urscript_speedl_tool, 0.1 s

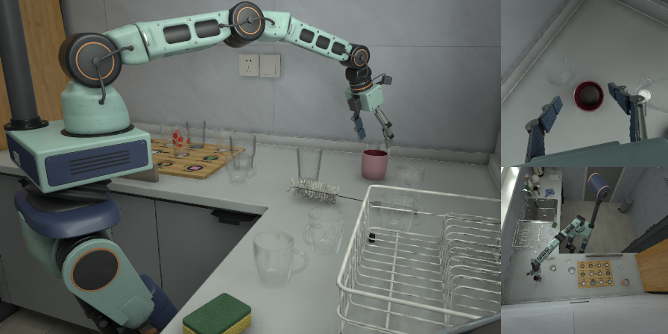R 390 318 1241, 36 91 22, 50 1 -87, 105. Base. Camera 447, 0 31 95, 100 1 0

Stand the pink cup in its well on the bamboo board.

speedl(in_tool([-0.001, 0.006, 0.008, 0.00, 0.00, 0.00]), a=5)
rq_move(61)
set_base([0.000, 0.000, 0.00])
